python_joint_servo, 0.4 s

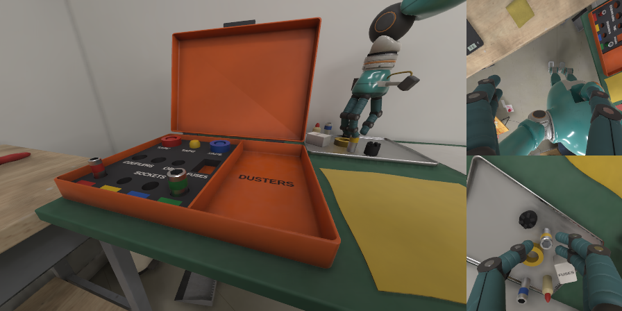R joints 53 125 -74 103 116 -63 -77, 251 -608 968, -1 -1 -100, 40 91 -1, 33, tips 0 -25 146, 12 25 147, -12 25 147. L joints -5 147 56 84 -32 113 -47, 290 234 1352, 0 0 -100, 0 -100 0, 126, tips 0 75 145, 12 -74 147, -12 -74 147. Torso joints 480. Base. Head -43 23. Camera 176 -63 1071, 67 -63 -39, -68 -73 0
right.servo_j([0.930, 2.187, -1.297, 1.805, 2.020, -1.091, -1.347])
right.gripper.move(0.033)
right.move_thumb(0.000, -0.025, 0.146)
right.move_index(0.012, 0.025, 0.147)
right.move_middle(-0.012, 0.025, 0.147)
left.servo_j([-0.090, 2.559, 0.984, 1.473, -0.561, 1.972, -0.828])
left.gripper.move(0.126)
left.move_thumb(0.000, 0.075, 0.145)
left.move_index(0.012, -0.074, 0.147)
left.move_middle(-0.012, -0.074, 0.147)
torso.move(0.480)
base.move(0.000, 0.000, 0.000)
head.move(-0.750, 0.400)

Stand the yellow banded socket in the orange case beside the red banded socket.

right.servo_j([0.919, 2.174, -1.314, 1.812, 2.009, -1.058, -1.340])
right.move_middle(-0.012, 0.024, 0.146)
